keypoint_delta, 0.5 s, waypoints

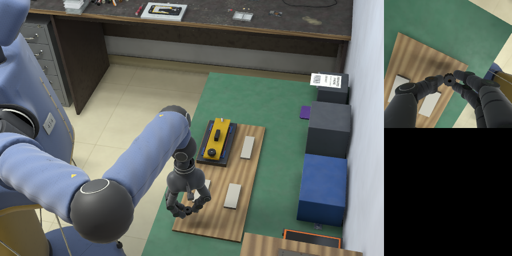R -78 1253 1003, 0 100 0, -99 0 -13, 18, tips 0 -20 176, 15 21 178, -15 20 178. Camera 2140, -4 68 74, 100 5 0

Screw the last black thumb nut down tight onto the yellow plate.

R522476576481500511520500492t500508498i500493498m500494498
